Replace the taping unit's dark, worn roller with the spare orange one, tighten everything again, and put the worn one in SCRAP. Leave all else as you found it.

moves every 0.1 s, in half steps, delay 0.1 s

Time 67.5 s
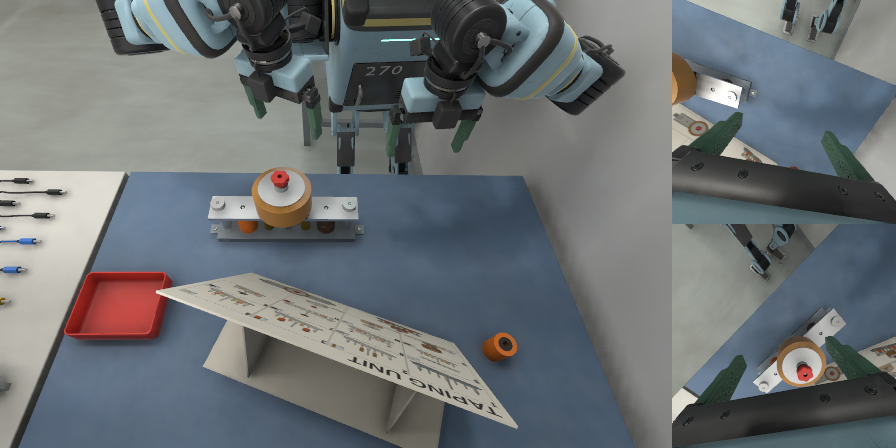C557 R483602372510599505587493451110e415577404 L542605361500600500599500513110e608582385

R508492502496504509500e509478495
R505492502498504508500e511480494
R504494503498504508500e509484495
R504496503
R503498501497502504500
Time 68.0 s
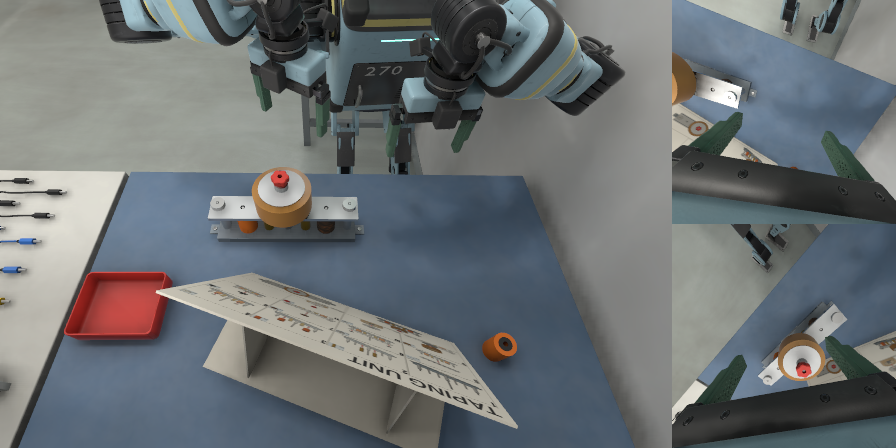C557 R485600373502600501585499447110e418571402 L542605361500600500599500513110e608582385

R500498500
hold
hold
B500499500
B501496500
B501491499
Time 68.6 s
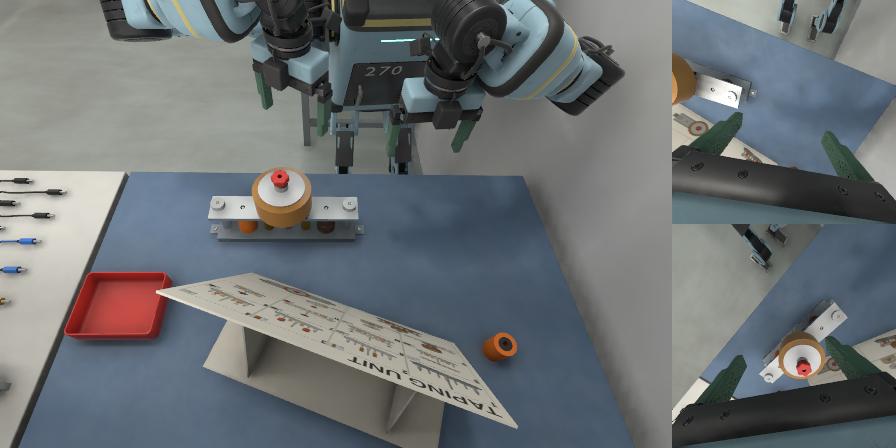C557 R485599373500600500584500446110e419570402 L542605361500600500599500513110e608582385

B502486499
B502481499
B503477498
B504474497
B504471497
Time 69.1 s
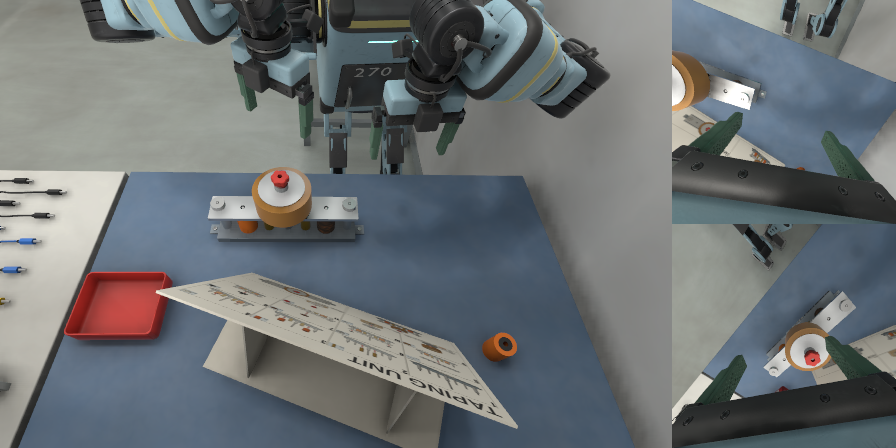C557 R477599371500600500584500446110e410570400 L533605359500600500599500512110e599582382

B504469498
B504467498
B505465497
B505463497
B505463497
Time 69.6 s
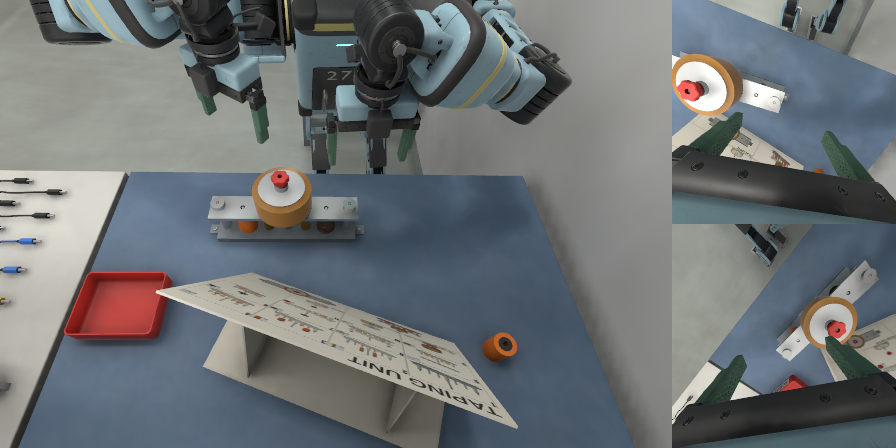C557 R458599367500600500584500445110e392570397 L515605354500600500599500511110e581582377

B505464497
B504465497
B504467498
B504469498
B504472497
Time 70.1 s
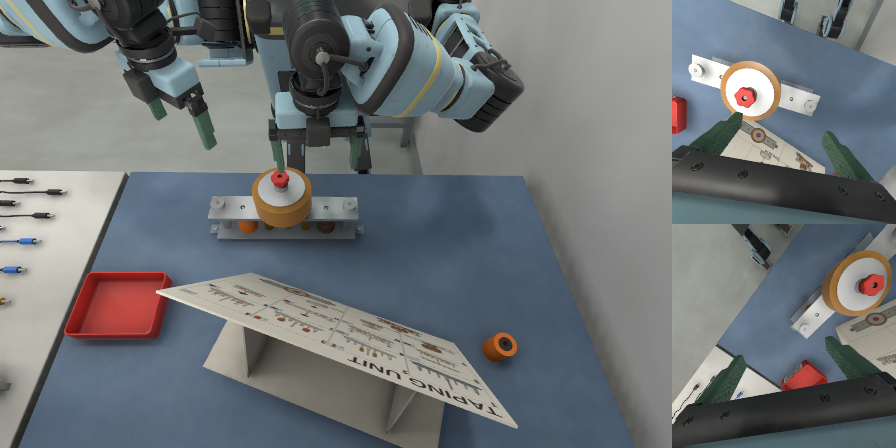C557 R438599363500600500583500444110e372570394 L494605349500600500599500510110e561582371

B503475498
B503478498
B503482499
B502487499
B501492499
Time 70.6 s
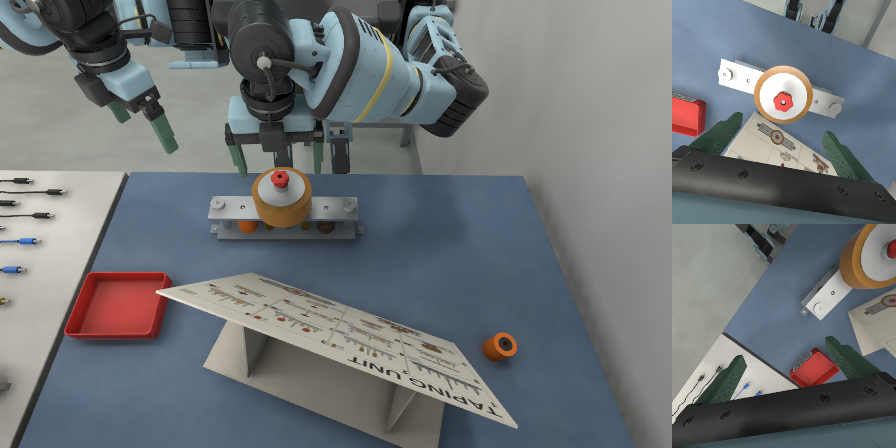C557 R424599360500600500583500444110e358570391 L480605346500600500600500509110e547582368

hold
hold
hold
hold
hold
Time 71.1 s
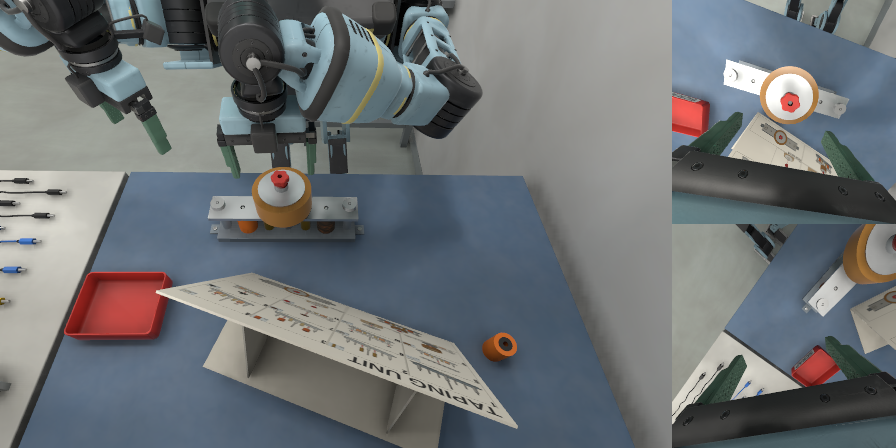C557 R422599360500600500582500443110e356570391 L478605346500600500600500509110e545582367

E501500
E514502
E542507
E573513
E595517
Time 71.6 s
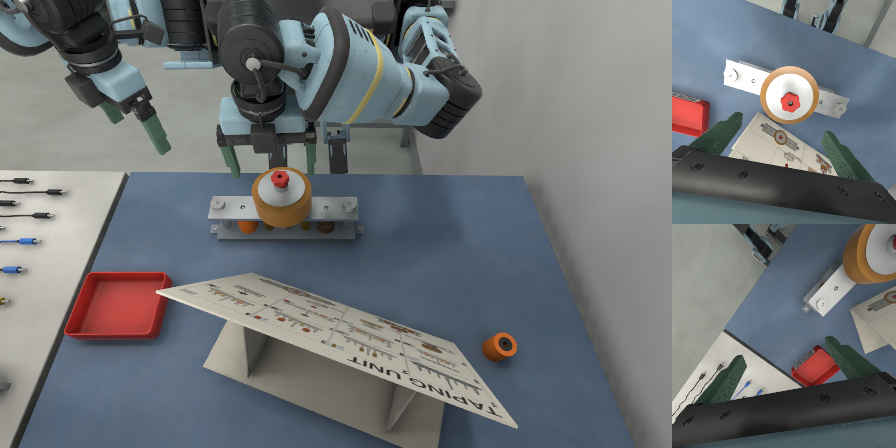C557 R422599360500600500582500443110e356570391 L478605346500600500600500509110e545582367

E597517
E577513
hold
hold
hold
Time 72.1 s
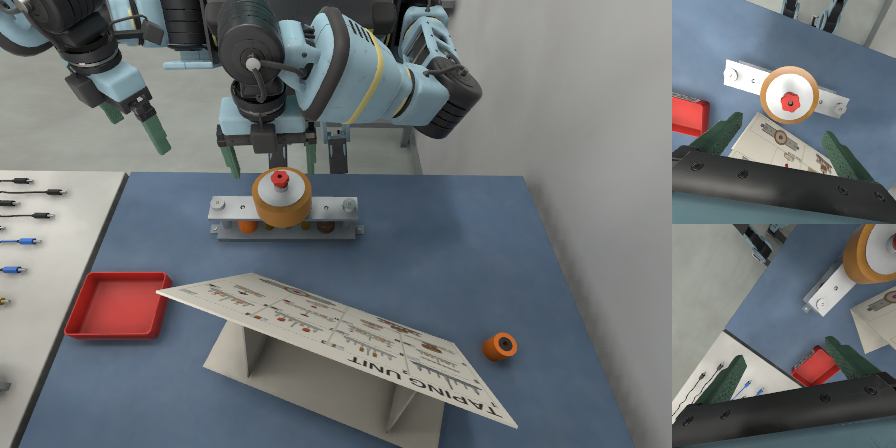C557 R422599360500600500582500443110e356570391 L478605346500600500600500509110e545582367

hold
hold
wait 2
R492508496500524500460 L500500502500526500460e512476504
R482518494500550500460 L500500504500554500460e518454506
R472528492500572500460 L500498504500576500460e520442512
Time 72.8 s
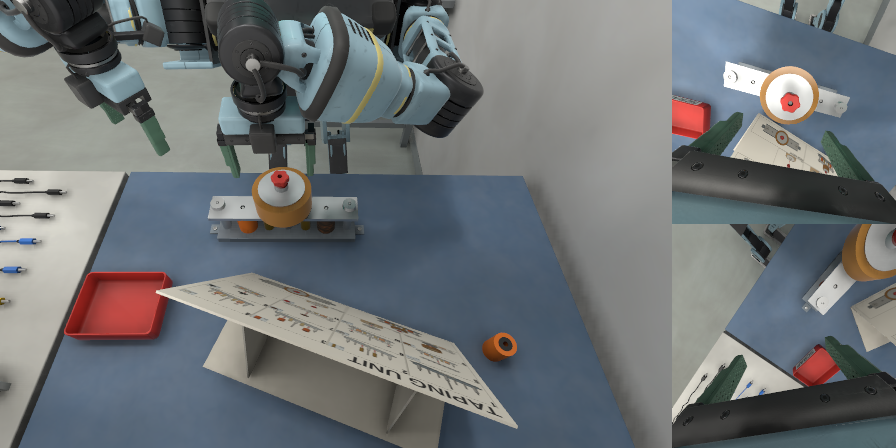C557 R421600359500600500578500437103e356570392 L478605346500600500600500501103e546580367

R466536488500588500467 L498500504500592500471e520432518
R464544486498592500500 L498496504500598500500e514440518
R468554488498586500500 L500496506502600500500
R478552492500560500500 L500498506502600500500e504504500
R490544496500530500500 L500500504500600500500e504496502
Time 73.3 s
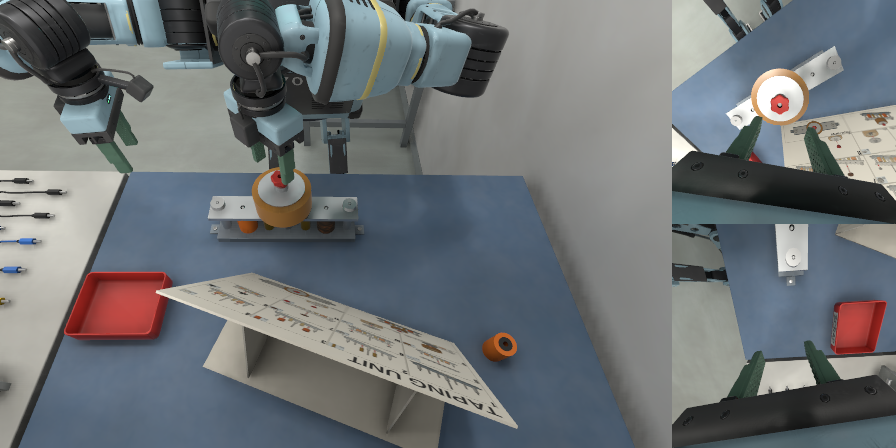C557 R412611356500600500511500401056e350576398 L478604347500600500567500425060e549567371

R496524500500512500500 L502498504500600500500e504490504
L500498506500600500500
L500498506500600500500e498510496
L500498506500600500500e502492502
L500500506500600500500e506490504
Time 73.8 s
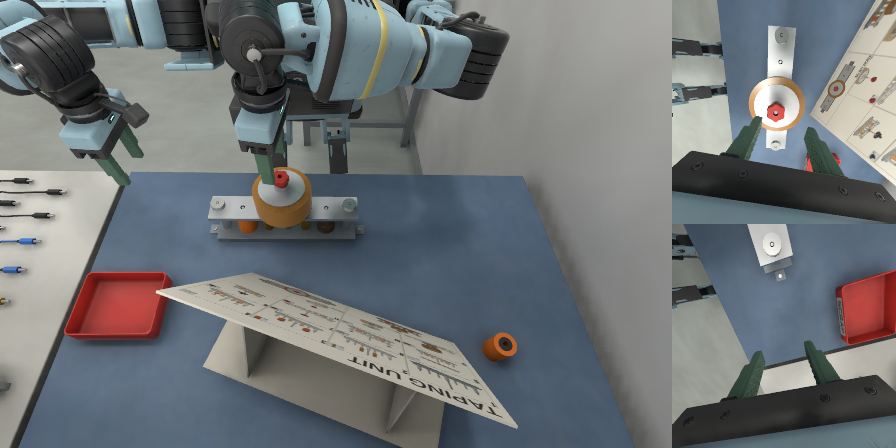C557 R411617356500600500496500400056e349578399 L478604349500600500477500403060e550567370

L500500506500600500500
L498500506500600500500e502502500
L498498506500602500500e500488504
L500498506500602500500
L500498504500600500500e500506498
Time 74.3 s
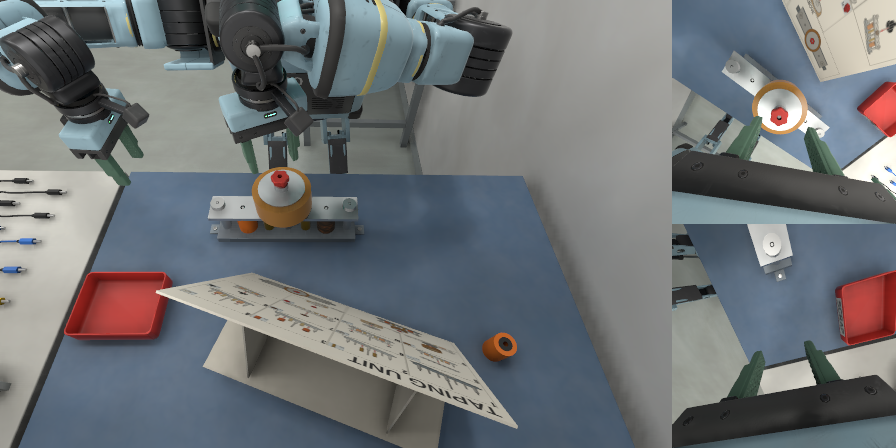C557 R411617356500600500497500400056e349578399 L477604350500600500407500464060e550566371

L500498504500600500500e504490504
L500500506500600500500
L500502506500600500500e502508498
L500504504500596500500
L500510502500576500500
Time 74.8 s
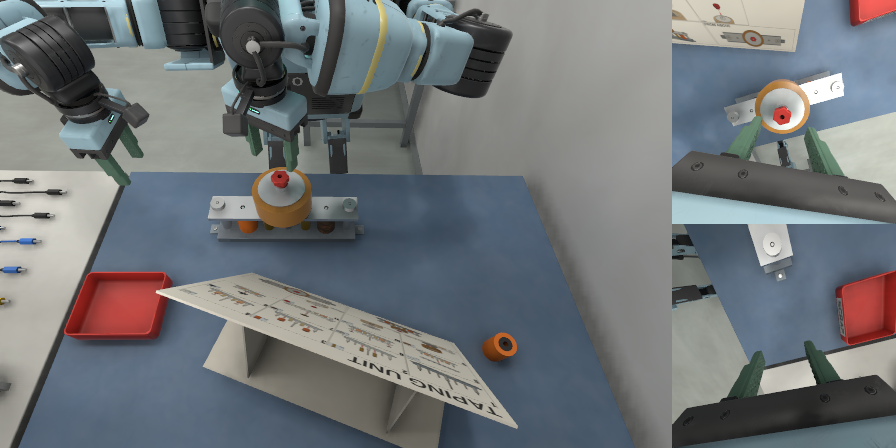C557 R411617356500600500497500400056e349579399 L477604352500600500417500556060e550567371

L500518504500552500500
L500514502500526500500
L500506500
hold
hold
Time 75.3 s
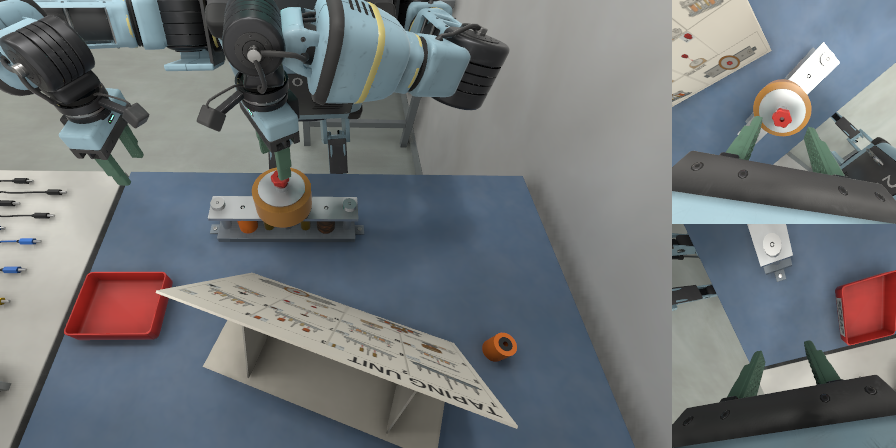C557 R411617356500600500497500400056e349579399 L478607352500600500447500585060e551571370

L500500500500500500500
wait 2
L502510500500474500486e506494502
L504520498500446500500
L504530498500434500500
L504540498500436500500
L504540498500460500500
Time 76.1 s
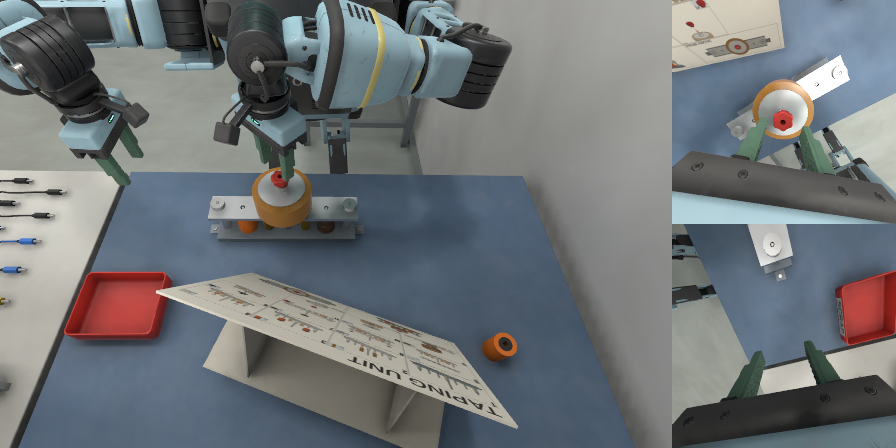C557 R411617356500600500497500400056e349578399 L478611352500600500422500563046e552571370

L502536500500486500460
L500522500500498500460
L500508500500500500469
Le502492502
L500504500500492500500
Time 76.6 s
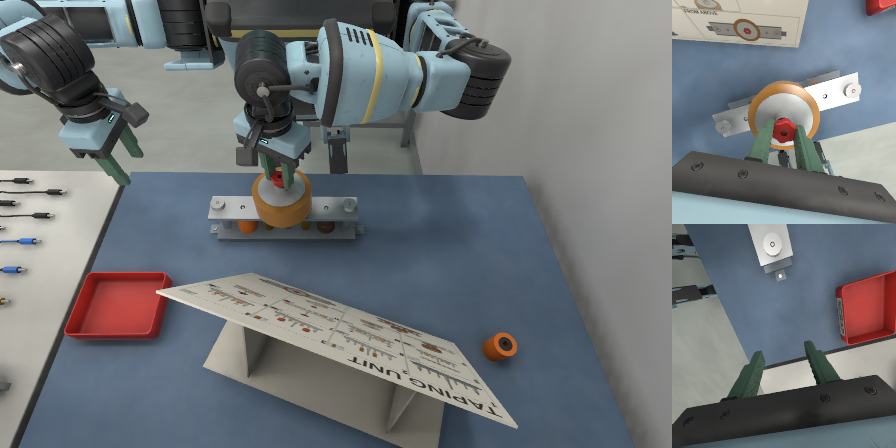C557 R411617356500600500497500400056e349578399 L478617352500600500412500548028e553574369

L500504500500454500500
L500504500500412500500
L500504500500392500500e504488504
L500504500500388500500
L500504500500388500500e502480506
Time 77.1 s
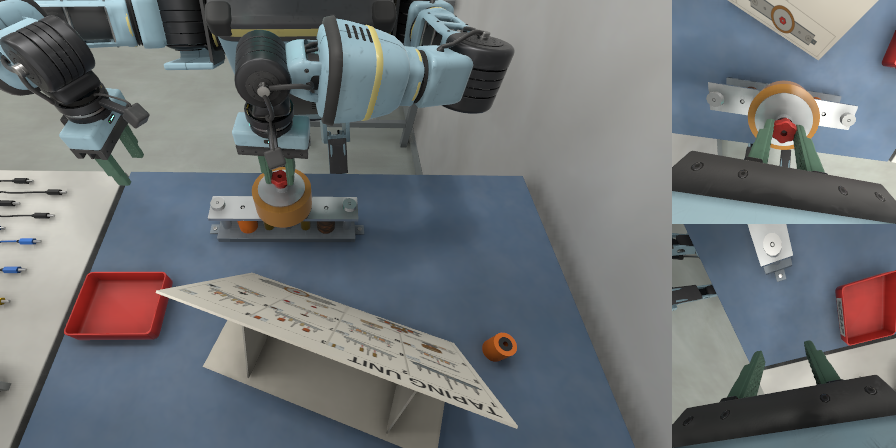C557 R411617356500600500497500400056e349578399 L478617352500600500400500494028e554571369

L500504500500388500500
L500504500500388500500e500480506
L500504500500388500500
L500504500500388500500e500478508
L500504500500388500500
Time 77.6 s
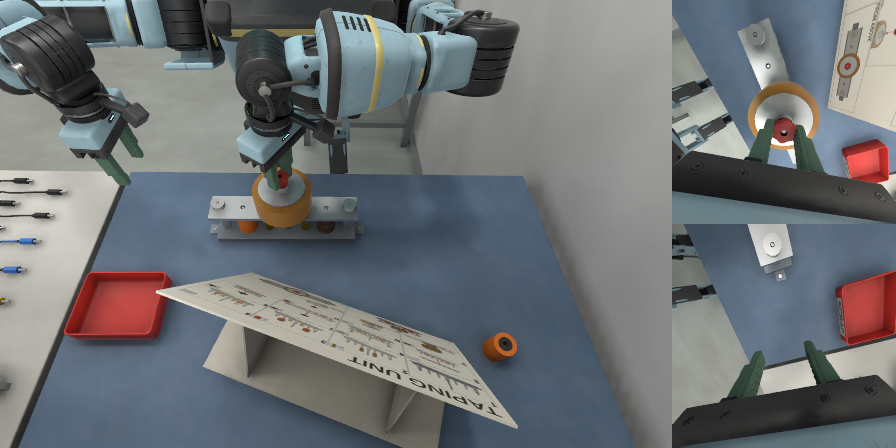C557 R411617356500600500497500400056e349578399 L479617352500600500457500410028e554566371

L498504500500388500500e496474510
L498504500500388500500
L498504500500388500500
L498504500500388500500e494476510
L498504500500388500500
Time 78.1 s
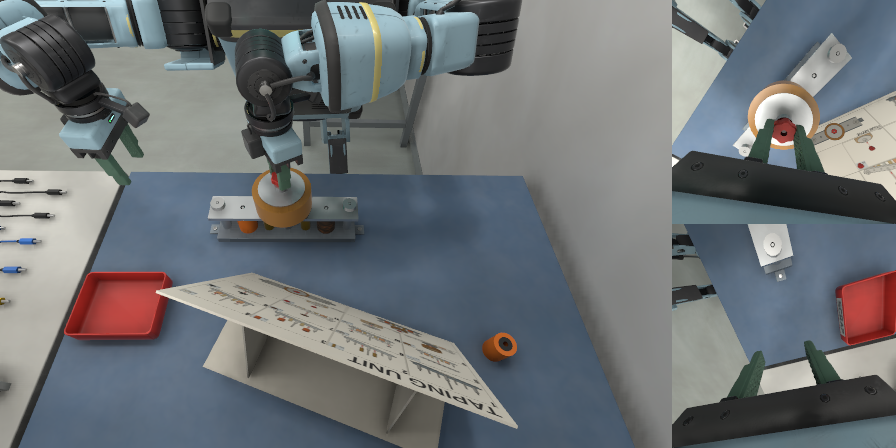C557 R411617356500600500497500400056e349578399 L479617352500600500559500419028e553560374

L498504500500388500500e492470514
L500504500500388500500
L500504500500388500500e490470516
L500504500500388500500
L500504500500388500500e488470518
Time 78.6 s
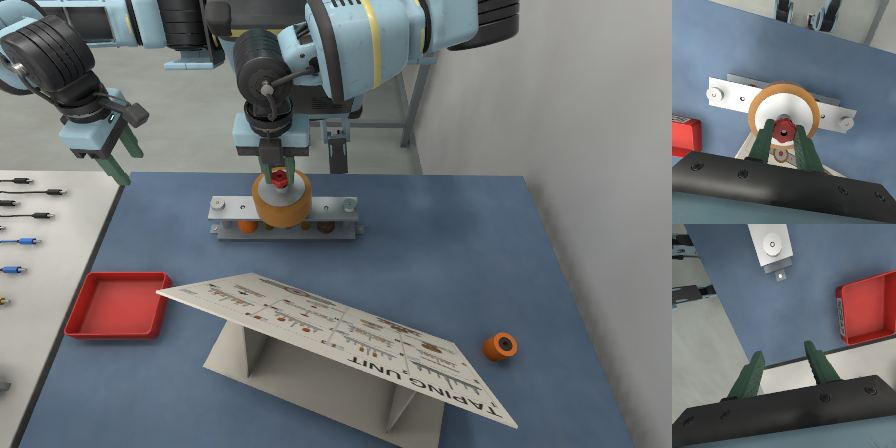C557 R411617356500600500497500400056e349578399 L479617352500600500599500513028e551551378

L500504500500388500500
L500504500500388500500e482466522
L500504500500388500500
L500504500500396500500e480470524
L500504500500436500500
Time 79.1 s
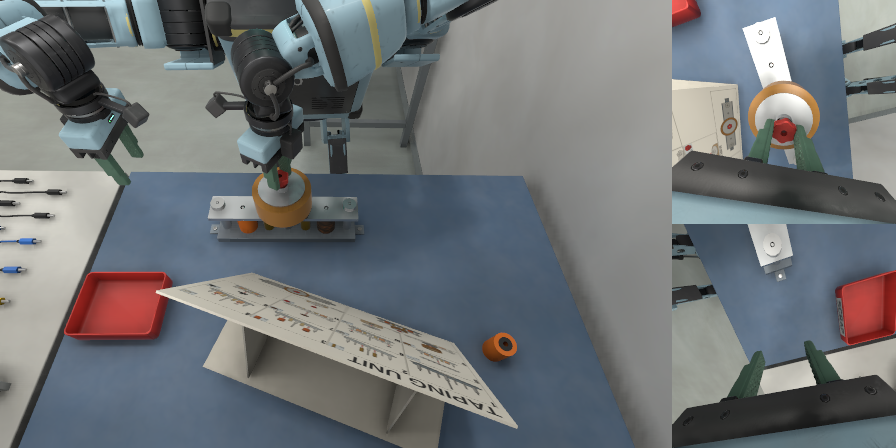C557 R411617356500600500497500400056e349578399 L478617352500600500536500593028e547543383

L500504500500476500500
hold
hold
L500504500500502500516
hold
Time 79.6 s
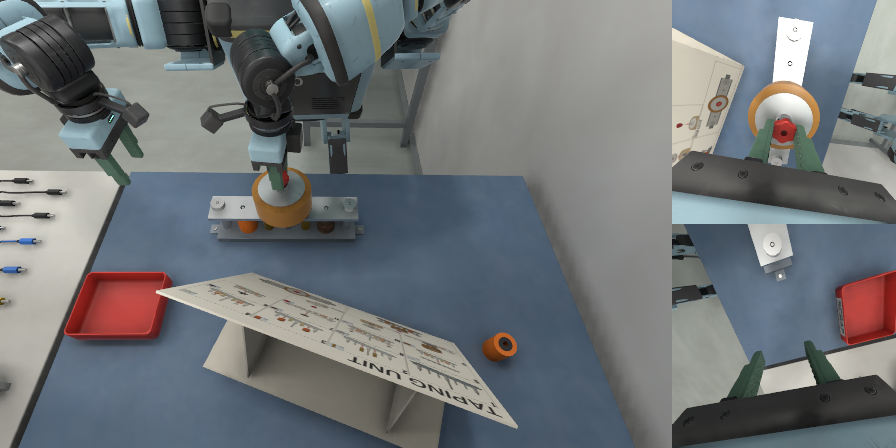C557 R411617356500600500497500400056e349579399 L479617352500600500508500600028e545540385

hold
hold
L500500502500508500500
L500500500500548500500e520528478
L500500498500592500500
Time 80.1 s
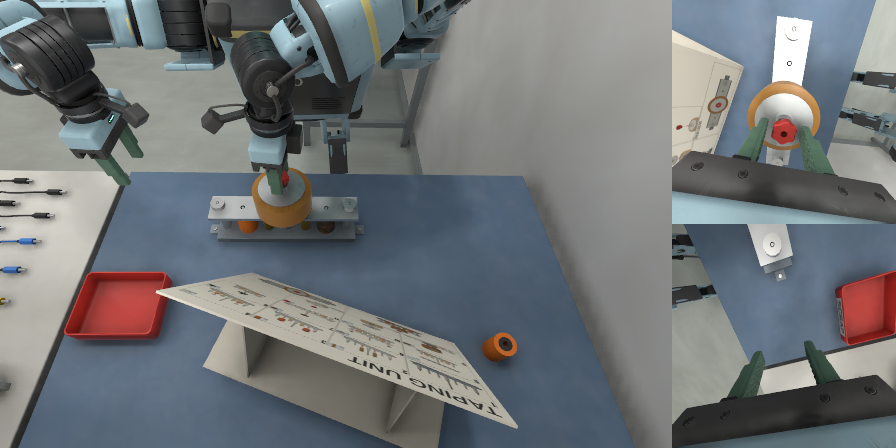C557 R411617356500600500497500400056e349578399 L479618352500600500511500599044e545541385

L502500498500610500500
L500500500500614500500e516532480
R500500500 L498500500500614500500
L498500500500614500500e510532482
L502500500500612500500
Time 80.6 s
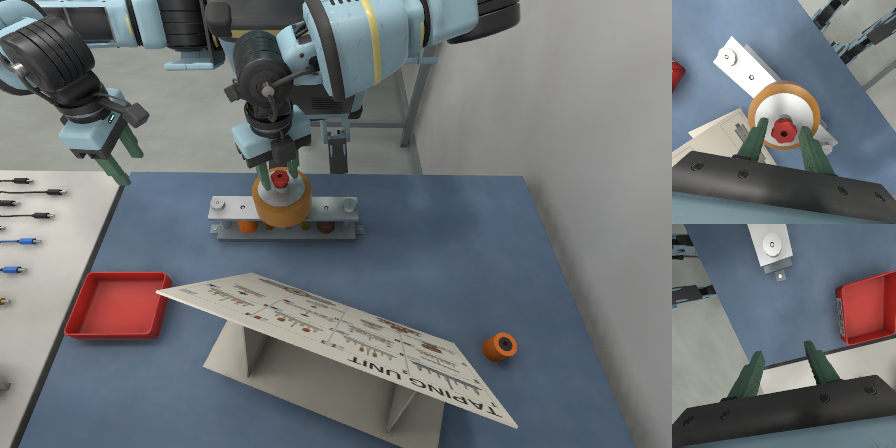C557 R411617356500600500497500400056e349578399 L478618352500600500589500545044e551551378

L502500500500612500500e508528486
L500502500500614500500
L498500500500614500500e504526488
L500500500500614500500
L500500500500614500500e502524490
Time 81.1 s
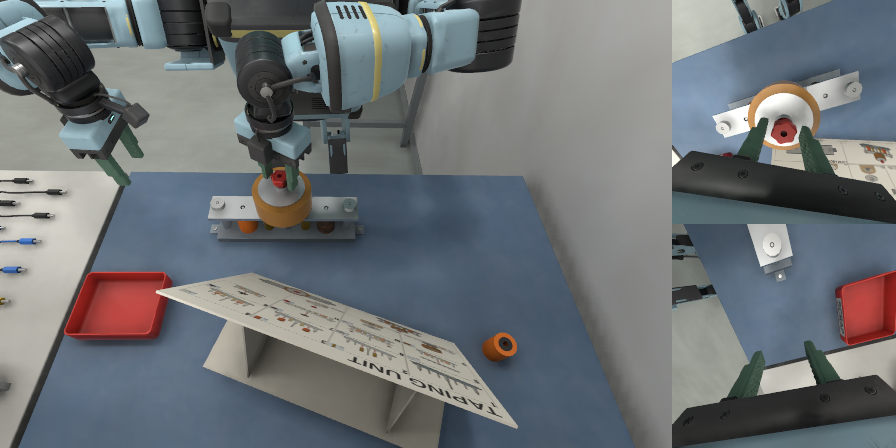C557 R411617356500600500497500400056e349578399 L478618352500600500581500442044e553560374

L500502500500614500500
L500500500500612500500e498520492
L500502500500608500500
L500500500498606500500e500506498
L500500500498608500500
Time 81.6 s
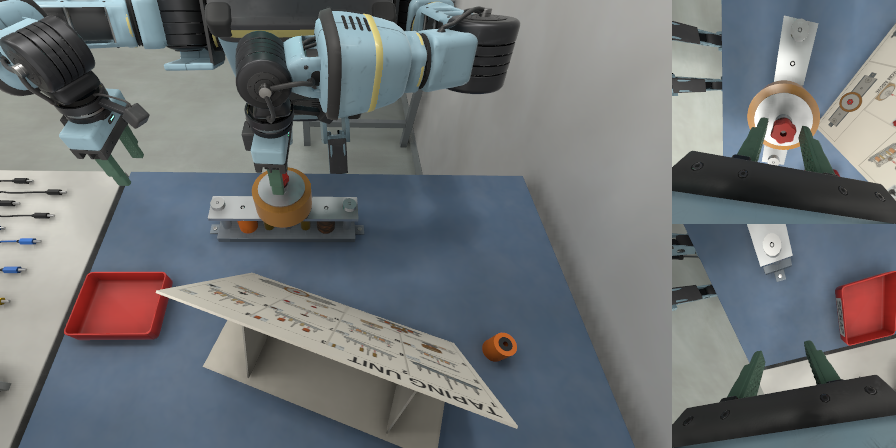C557 R411617356500600500497500400056e349578399 L478618352500600500488500401044e554566371

L500500500500612500500e500512496
L500502500500612498500
L500500500500614500500
L500502500500614500500e500520494
L500500500500614500500
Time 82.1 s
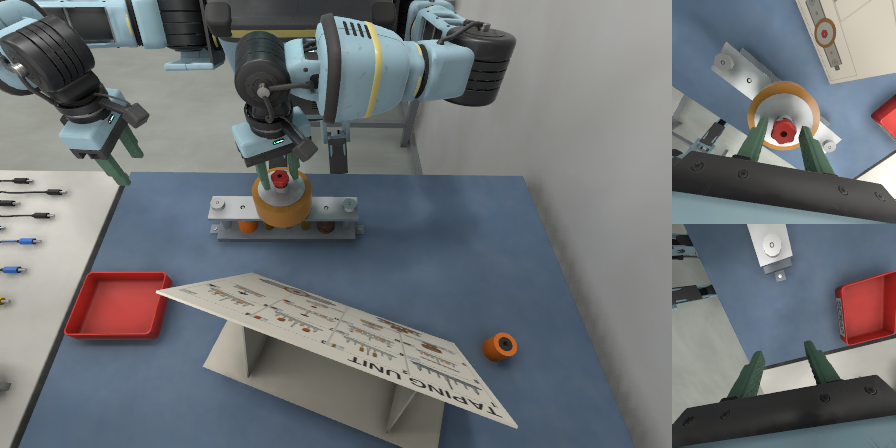C557 R411617356500600500497500400056e349578399 L478618352500600500407500463044e554571370

L500500500500614500500e498516496
L500500500500610500460
L500500500500574500460
L500500500500530500463
hold
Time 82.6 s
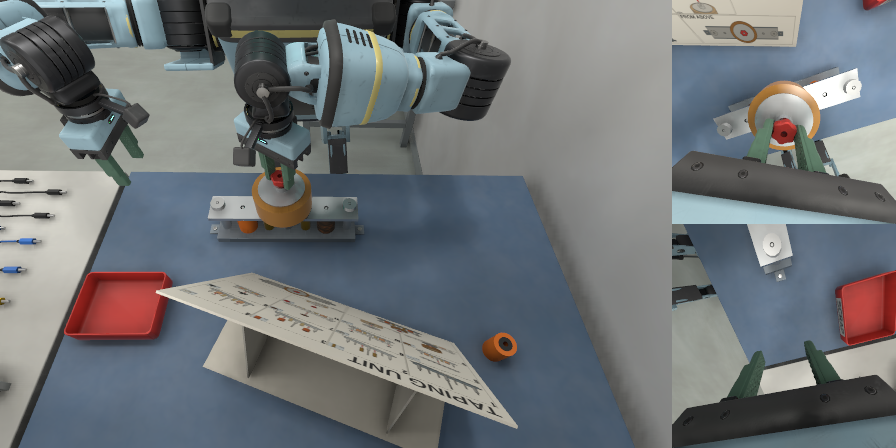C557 R411617356500600500497500400056e349578399 L478618352500600500417500555029e553575369

L500500500500496500500
L500500500500460500500e500490502
L500500500500416500500
L500500500500396500500e500482504
L500500500500392500500
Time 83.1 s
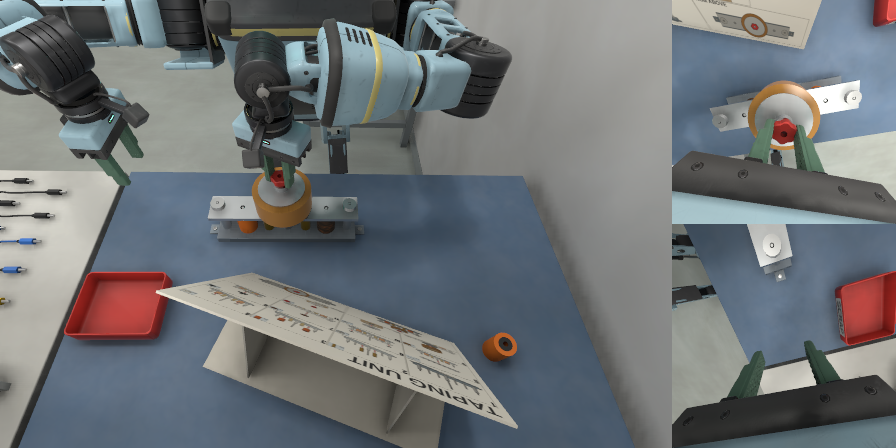C557 R411617356500600500497500400056e349578399 L478618352500600500404500529028e553573369

L500500500500390500500e502480506
L500500500500390500500
L500500500500390500500e500480506
L500500500500390500500
L500500500500390500500e498480506
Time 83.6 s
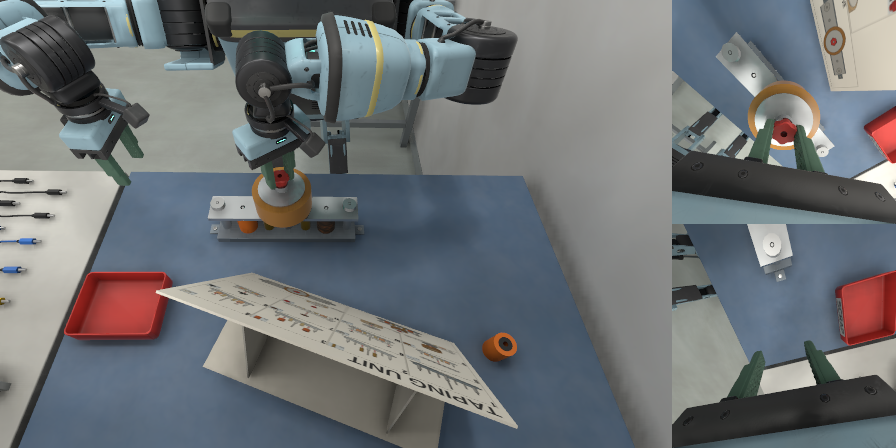C557 R411617356500600500497500400056e349578399 L479618352500600500427500432028e554568370

L500500500500388500500
L498500500500390500500e496476508
L498500500500390500500
L498500500500390500500e494474510
L498500500500390500500
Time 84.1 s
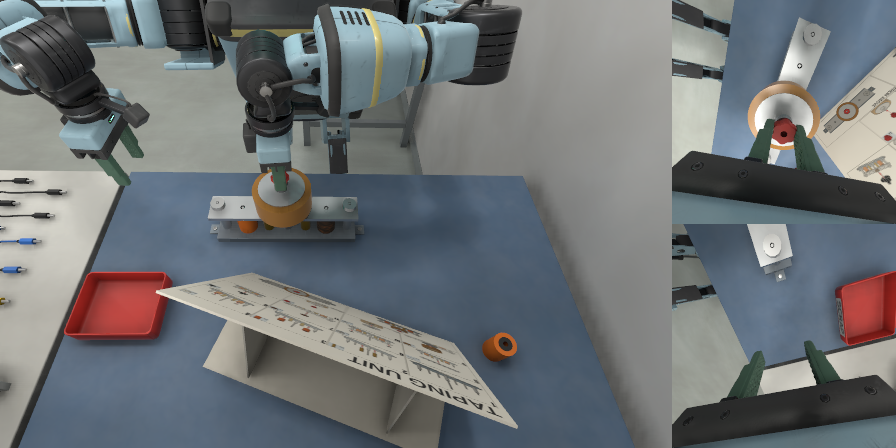C557 R411617356500600500497500400056e349578399 L479618352500600500524500403028e554562372

L498500500500390500500e494472512
L498500500500390500500
L498500500502390500500e492472514
L498500498502390500500
L500500498500390500500
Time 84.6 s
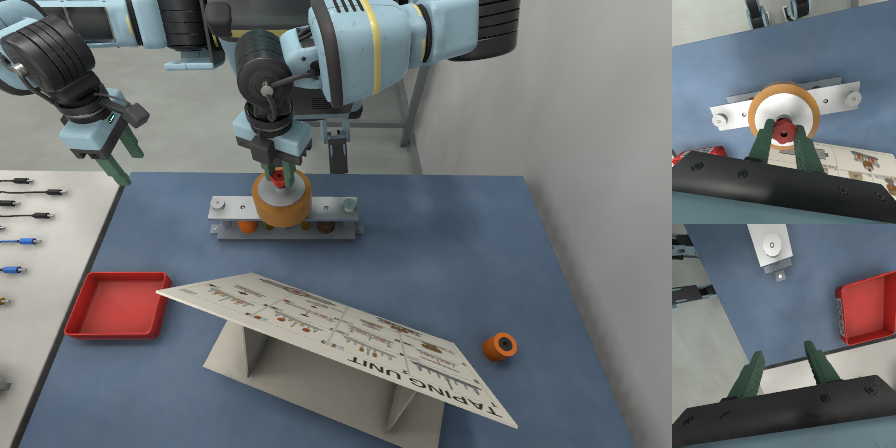C557 R411617356500600500497500400056e349578399 L479618352500600500596500473028e552555376

L500500498500390500500e490470516
L500500500500390500500
L500500500500390500500e486468520
L500500500500390500500
L500500500500390500500e482468522
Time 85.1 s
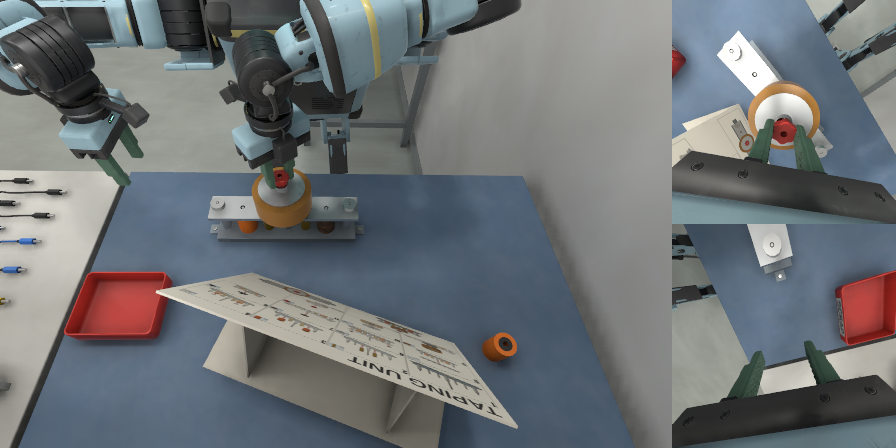C557 R411617356500600500497500400056e349578399 L478618352500600500571500570028e549547380

L500500500500390500500
L500500500500392500500e478468526
L500500500500428500500
L500500500500472500500
hold
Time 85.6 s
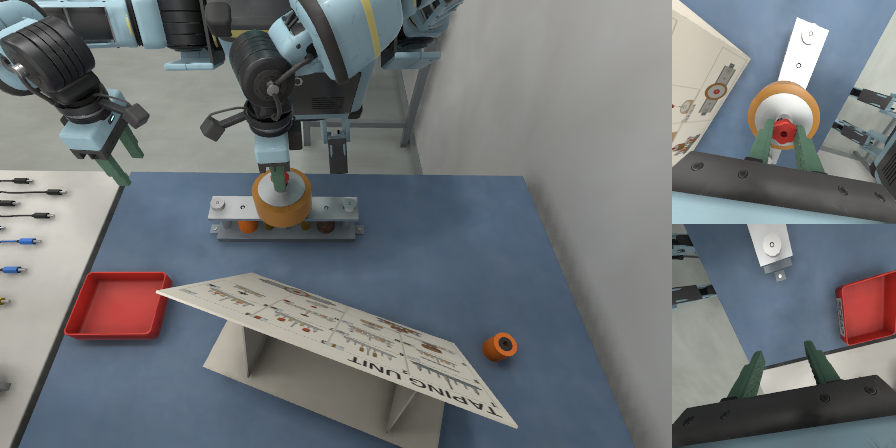C557 R411617356500600500497500400056e349578399 L479618352500600500485500599028e544539386

hold
L500500500500502500516
hold
hold
hold
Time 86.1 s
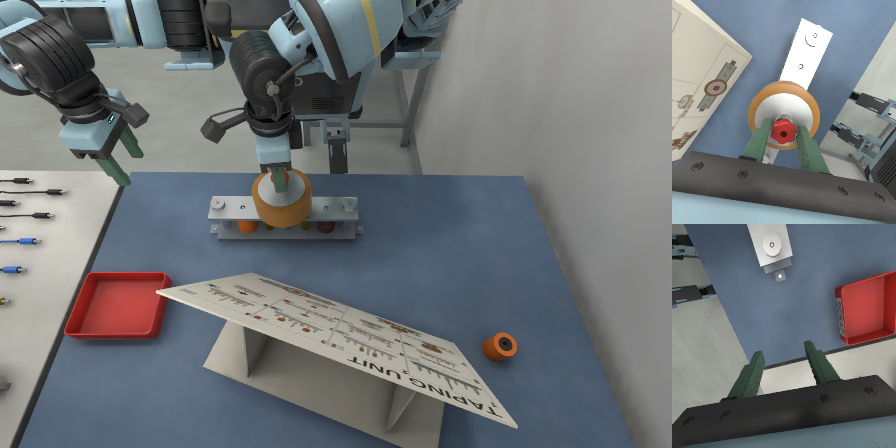C557 R411617356500600500497500400056e349578399 L479618352500600500484500599044e544539386

L500500500500502500500
L500500500500538500500e520524480
L500500500500586500500
L502502498500608500500
L500500500500612500500e518534478
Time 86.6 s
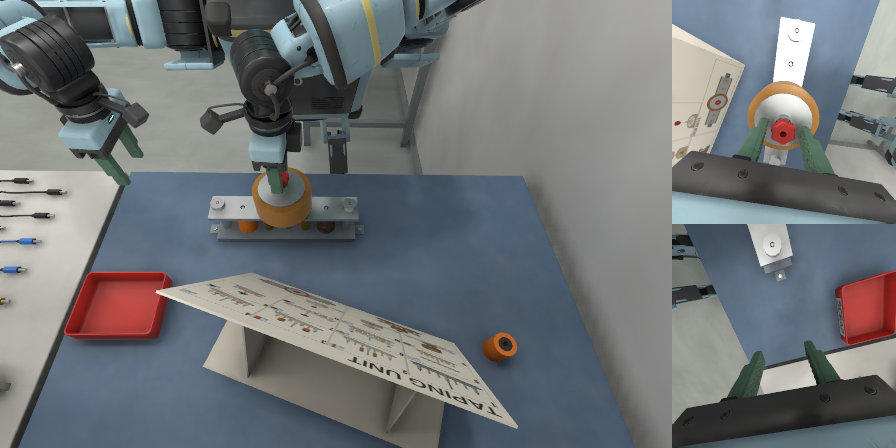C557 R411617356500600500497500400056e349578399 L478617352500600500516500599044e547543383

L500500500500614500500
L500500500500614500500e514530482
L500500500500614500500
L500500500500614500500e508528484
L500502500500614500500
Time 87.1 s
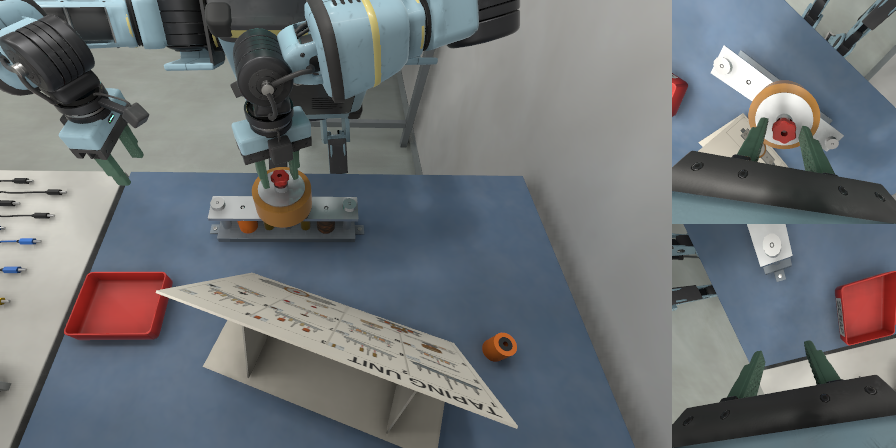C557 R411617356500600500497500400056e349578399 L478617352500600500595500532044e551553377

L500500500500612500500e508526488
L500502500500612500500
L500500500500614500500e502526488
L500500500500614498500
L500500500500614498500e502522492
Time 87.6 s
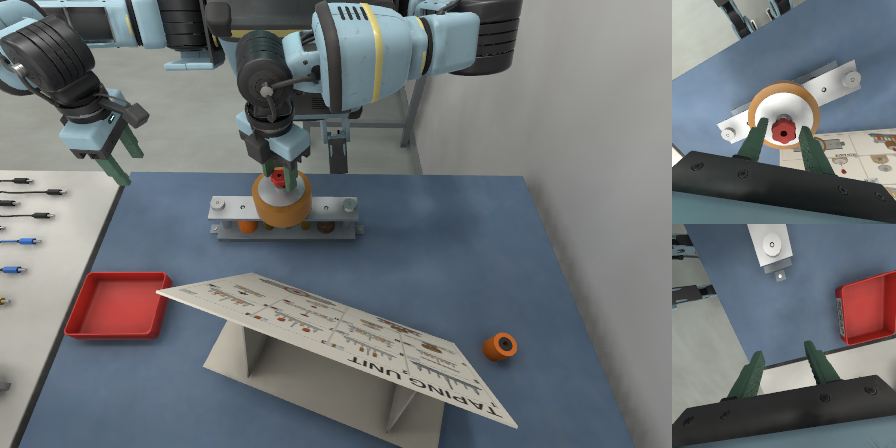C557 R411617356500600500497500400056e349578399 L479617352500600500572500431044e553561373

L500502500500614500500
L500500500500612500500e500522492
L500500500500610500500e498510496
L500500500500606500500e500506498
L500500500500606500500
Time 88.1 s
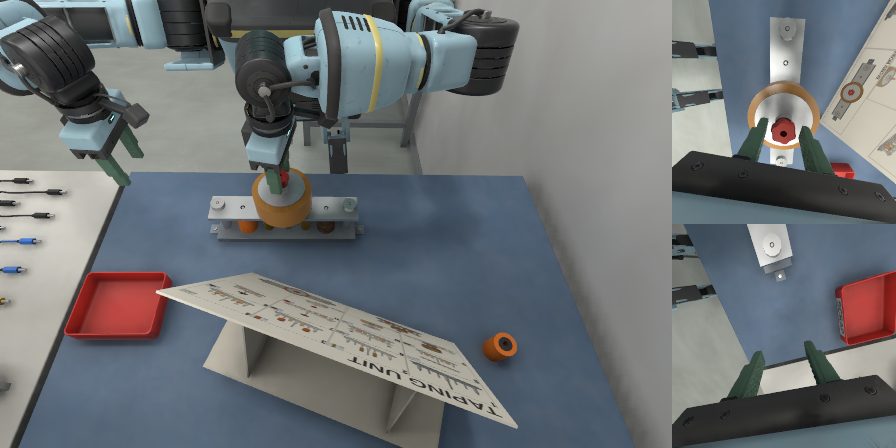C557 R411617356500600500497500400056e349578399 L478617352500600500473500404044e554566371

L500502500500610500500e500518494
L500500500500614500500
L500500500500614500500
L500500500500614500500e500516496
L500500500500614500460
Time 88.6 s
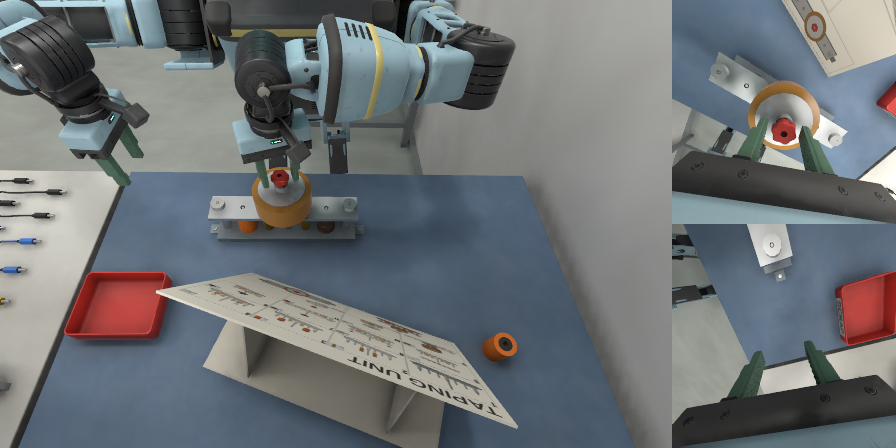C557 R411617356500600500497500400056e349578399 L479617352500600500403500476044e553571369

L500500500500584500460
L498500500500536500460
L500500500
hold
L500500500500468500500e502492502
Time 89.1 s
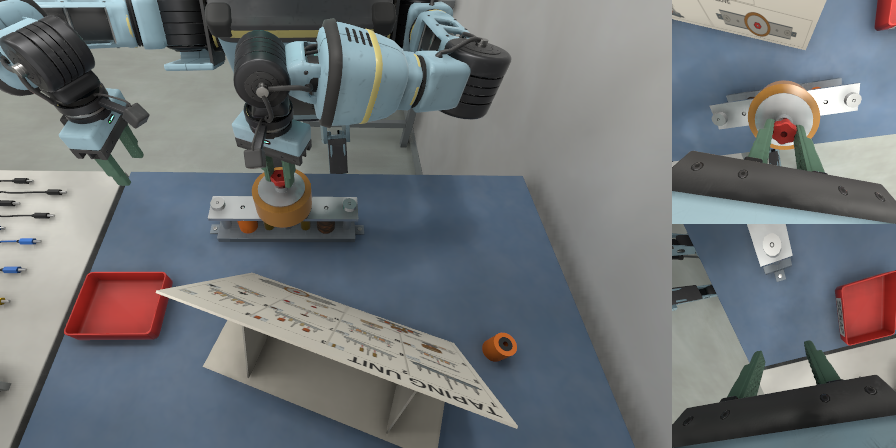C557 R411617356500600500497500400056e349578399 L478617352500600500406500535028e553574369

L500500500500422500500
L500500500500394500500e504480506
L500500500500386500500
L500500500500386500500e502480506
L500500500500386500500
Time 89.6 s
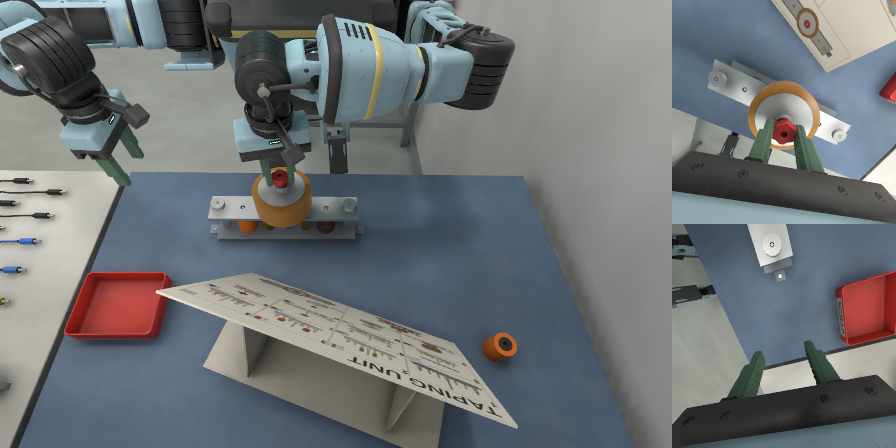C557 R411617356500600500497500400056e349579399 L479617352500600500406500465028e554570370

L500500500500386500500e502476508
L500500500500386500500
L498500500500386500500
L498500500500384500500e496476508
L498500500500384500500
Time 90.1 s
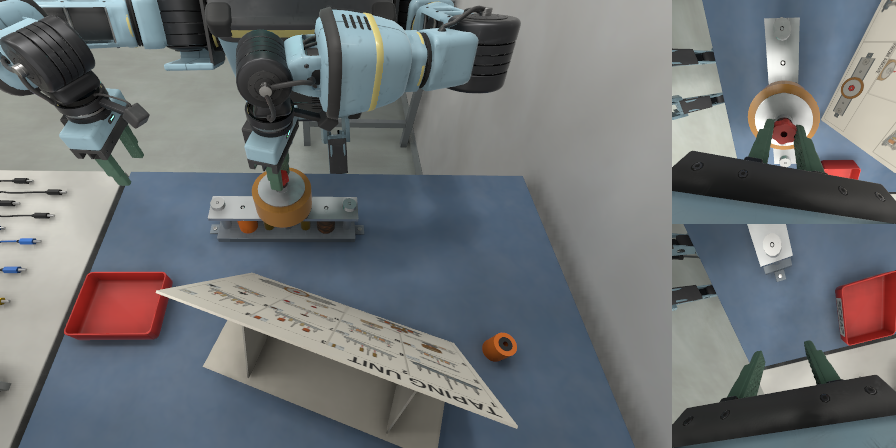C557 R411617356500600500497500400056e349578399 L479617352500600500488500401028e554565372

L498500500500386500500e494474510
L498500500500386500500
L498500500500386500500e494472512
L498500498502386500500
L498500498502386500500e490470514
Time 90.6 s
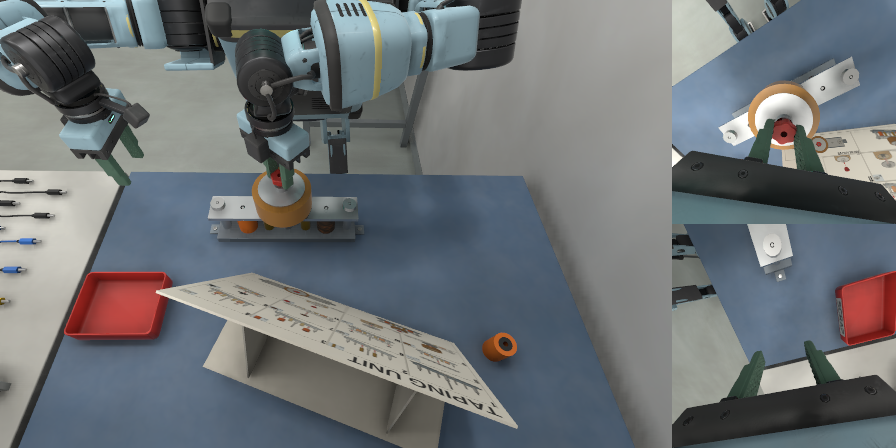C557 R411617356500600500497500400056e349578399 L479617352500600500583500444028e553557375

L500500498500386500500
L500500500500386500500e490468518
L500500500500386500500
L500500500500384500500e486468520
L500500500500384500500
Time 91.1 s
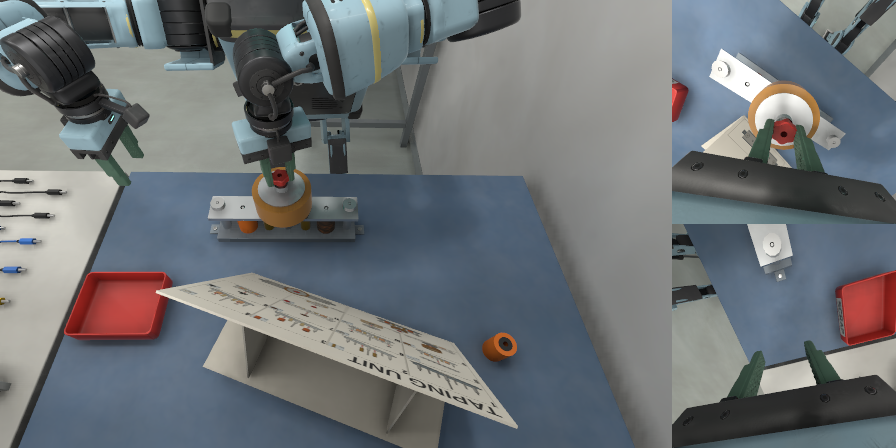C557 R411617356500600500497500400056e349578399 L478617352500600500588500548028e550549379

L500500500500386500500e482468522
L500500500500386500500
L500500500500386500500e478466526
L500500500500416500500
L500500500500464500500
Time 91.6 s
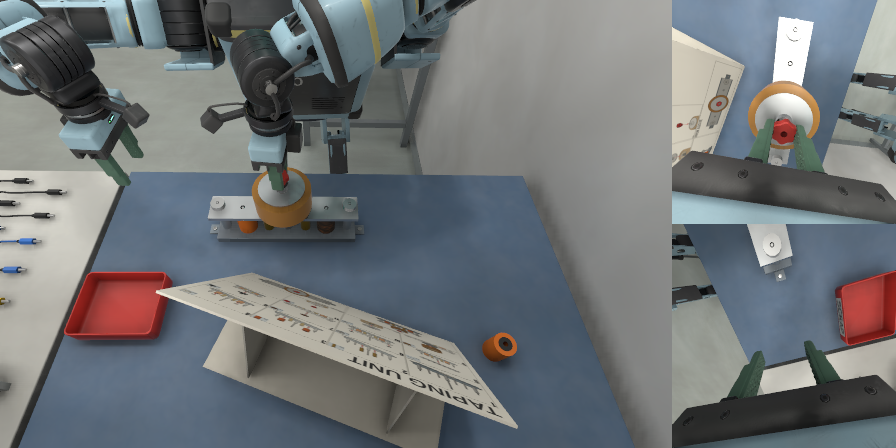C557 R411617356500600500497500400056e349578399 L478617352500600500497500600028e545540385

hold
hold
L500500500500500500516
hold
hold
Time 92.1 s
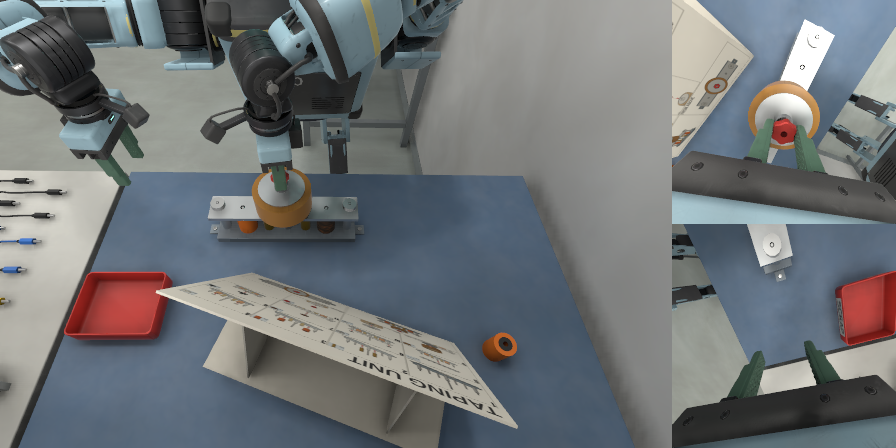C557 R411617356500600500497500400056e349578399 L479617352501600500481500598036e544539386

hold
L500500500500510502500
L500500500500552502500e522528476
L500500500500592500500
L502500498500606500500
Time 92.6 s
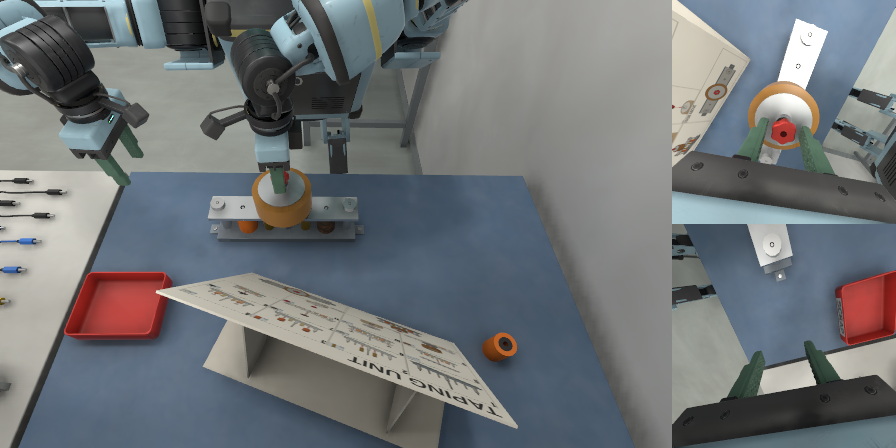C557 R411617356500600500497500400056e349578399 L478617352500600500498500600044e546541384

L500500500500608500500
L500500500500608500500e512530482
L500500500500608500500
L500500500500610500500e506528484
L500502500500610500500
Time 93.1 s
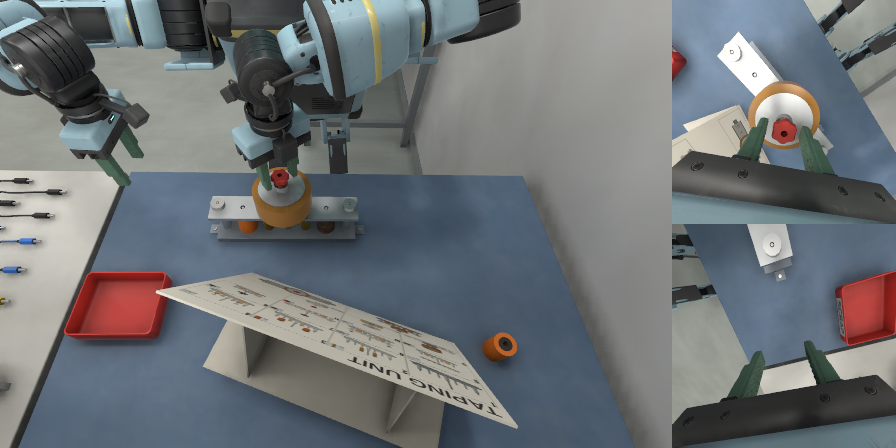C557 R411617356500600500497500400056e349578399 L478617352500600500585500553044e551551378

L500502500500608500500e508528486
L500500500500608500500
L500500500498610500500e504522490
L500502500500610500500
L500500500500608500500
